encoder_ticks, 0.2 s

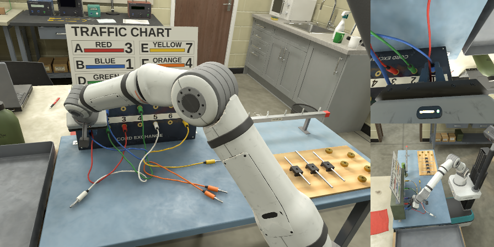R joints -38 38 78 -37 41 65, 686 372 957, 59 -5 -81, 7 100 -1, 13. Torso joints 407. Base. Camera -108 362 1464, 79 -33 -52, -34 -94 8
1619,2484,2936,1631,2520,2786,13,407,0,0,2048

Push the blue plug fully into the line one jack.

1619,2484,2937,1631,2518,2787,0,407,0,0,2048
